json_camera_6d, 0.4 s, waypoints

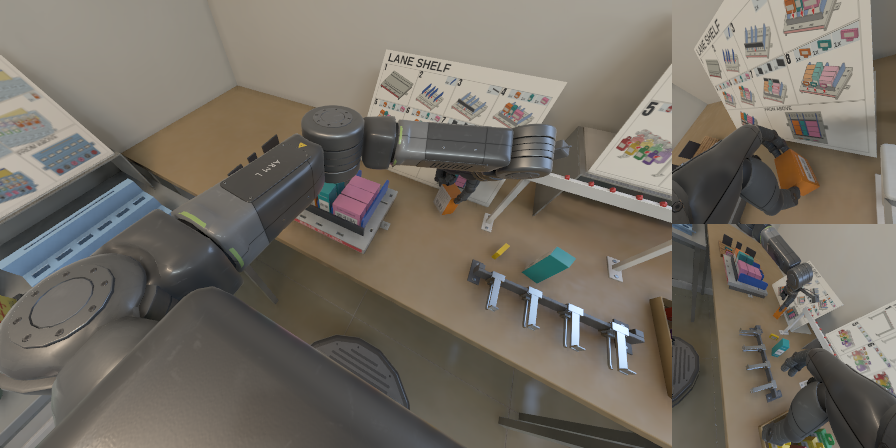R 492 181 207, 3 57 82, -27 -79 55, 79, tips 15 0 124, 24 94 126, 6 94 125, -10 40 66, -21 39 60. L 296 -85 574, 3 57 82, 22 80 -57, 46, tips 15 -17 124, 24 -77 125, 7 -78 125, -10 -40 61, -21 -40 55. Base. Head 29 52. Camera 498, -3 -57 -82
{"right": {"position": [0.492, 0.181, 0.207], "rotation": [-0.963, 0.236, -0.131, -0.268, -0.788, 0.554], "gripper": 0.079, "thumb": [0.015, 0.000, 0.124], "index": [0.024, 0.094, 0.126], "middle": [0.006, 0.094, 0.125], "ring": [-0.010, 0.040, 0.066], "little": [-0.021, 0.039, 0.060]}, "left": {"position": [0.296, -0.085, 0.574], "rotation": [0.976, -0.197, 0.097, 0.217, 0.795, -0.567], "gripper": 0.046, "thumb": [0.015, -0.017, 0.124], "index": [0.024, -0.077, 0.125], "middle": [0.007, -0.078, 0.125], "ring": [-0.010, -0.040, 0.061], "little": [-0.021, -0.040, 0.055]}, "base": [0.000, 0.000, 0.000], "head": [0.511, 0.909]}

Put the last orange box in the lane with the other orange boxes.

{"right": {"position": [0.492, 0.181, 0.207], "rotation": [-0.963, 0.236, -0.131, -0.268, -0.788, 0.554], "gripper": 0.079, "thumb": [0.015, 0.000, 0.124], "index": [0.024, 0.093, 0.125], "middle": [0.006, 0.094, 0.125], "ring": [-0.010, 0.040, 0.066], "little": [-0.021, 0.039, 0.059]}, "left": {"position": [0.292, -0.103, 0.548], "rotation": [0.979, -0.182, 0.088, 0.200, 0.798, -0.568], "gripper": 0.031, "thumb": [0.017, -0.031, 0.122], "index": [0.024, -0.069, 0.124], "middle": [0.006, -0.071, 0.123], "ring": [-0.009, -0.041, 0.057], "little": [-0.021, -0.041, 0.052]}, "base": [0.000, 0.000, 0.000], "head": [0.510, 0.909]}
